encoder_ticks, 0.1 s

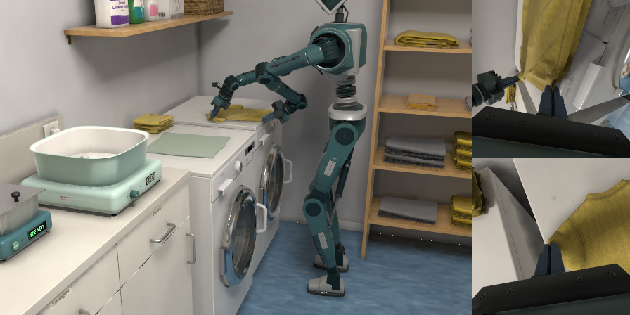R joints 61 -20 -66 28 18 -66 68, 626 70 36, 52 -12 -85, -22 -97 0, 3. L joints 70 -4 -135 105 10 -100 46, 375 -15 12, 87 0 -50, -50 2 -87, 3. Torso joints 479. Base. Camera -182 2545 703, 25 -91 -32, -96 -27 0
2743,1821,1293,2372,2253,1296,2819,3,2843,2000,518,3241,2162,905,2573,3,479,0,0,2048

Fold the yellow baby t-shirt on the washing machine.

2734,1850,1291,2434,2252,1276,2813,6,2854,1987,505,3242,2171,901,2522,0,479,0,0,2048
